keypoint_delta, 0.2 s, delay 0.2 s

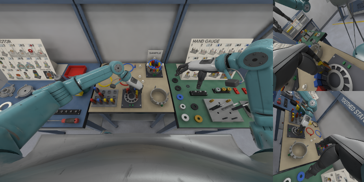R 253 361 279, 0 100 0, -71 0 71, 96, tips 15 -12 123, 21 106 124, 4 106 125. L 4 530 300, 6 100 -4, -97 7 23, 2, tips 15 -33 124, 16 -57 126, 7 -44 63. Base. Camera 613, 0 86 51, 100 0 0

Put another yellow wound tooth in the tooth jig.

R500500500t500500500i500500500m500500500 L500510500504501499496501501t501490497i502511496m500500500
